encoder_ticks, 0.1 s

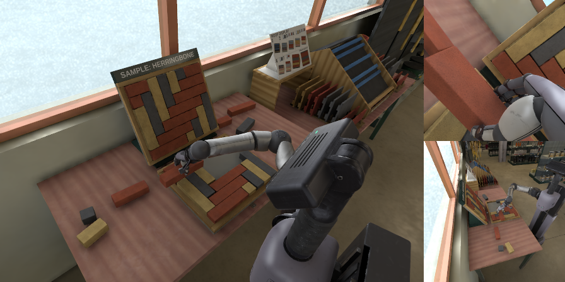R joints 100 59 79 107 -120 -71 69, 555 -204 918, 0 0 -100, 96 -26 0, 43, tips 13 12 104, 17 67 105, 3 67 106, -11 68 102. Torso joints 713. Base. Camera 100 357 1720, 37 -65 -66, -84 -54 6
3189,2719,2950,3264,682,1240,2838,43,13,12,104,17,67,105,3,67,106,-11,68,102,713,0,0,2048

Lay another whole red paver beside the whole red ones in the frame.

3212,2849,2939,3315,698,1264,2757,28,13,42,96,17,48,101,3,57,103,-10,63,101,714,0,0,2048
